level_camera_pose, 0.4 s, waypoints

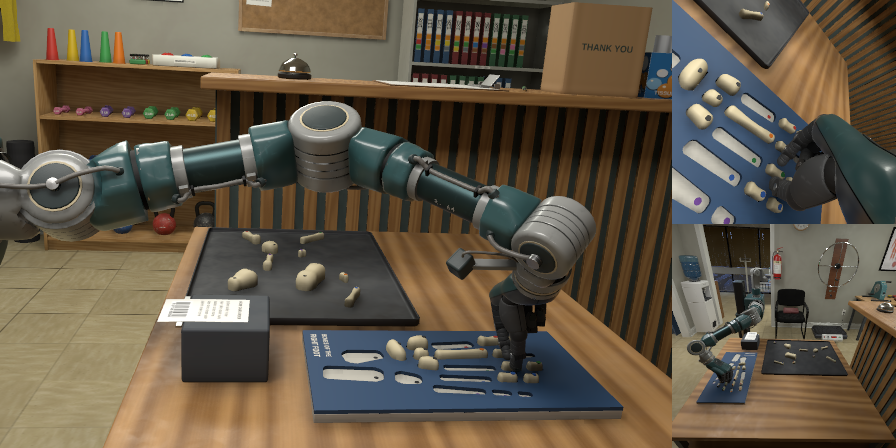R 257 377 785, 14 99 1, -7 0 100, 6, tips 15 32 124, 16 62 125, 7 44 70, -10 40 62, -22 40 56. Base. Camera 413, 1 26 97, 100 -6 0
R564594446514599501493500600006t500500500i500500500m500500500r500500500l500500500 B500500500

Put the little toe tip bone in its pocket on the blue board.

R561584452514599501491500600009t500498500i499502500m499500503r500500503l501500503
